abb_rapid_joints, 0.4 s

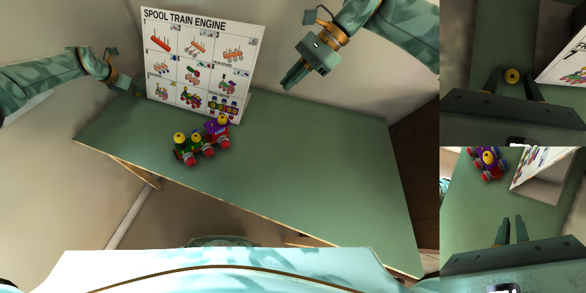R joints 105 45 -81 78 -97 103 -99, 602 -208 160, -9 50 -86, 98 18 0, 13. L joints 101 40 -103 50 -84 53 -38, 752 350 19, 45 -23 -86, -46 -89 0, 47. Torso joints 173. Base. Camera 213 -1 447, 51 -1 -86, -1 -100 0
T_ROB_R: MoveAbsJ [104.6,45.1,-80.6,78.0,-97.1,103.1,-99.3], vmax, fine, tool0;
T_ROB_R: g_MoveTo 13.1;
T_ROB_L: MoveAbsJ [100.8,39.8,-103.1,50.4,-84.5,53.0,-37.8], vmax, fine, tool0;
T_ROB_L: g_MoveTo 46.5;
Set_torso [172.8];
Set_base [0.0,0.0,0.0];

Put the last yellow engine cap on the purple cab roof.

T_ROB_R: MoveAbsJ [104.6,45.0,-80.6,77.9,-97.1,103.1,-99.4], vmax, fine, tool0;
T_ROB_L: MoveAbsJ [100.4,39.2,-102.9,49.4,-84.1,53.2,-38.5], vmax, fine, tool0;
T_ROB_L: g_MoveTo 6.5;
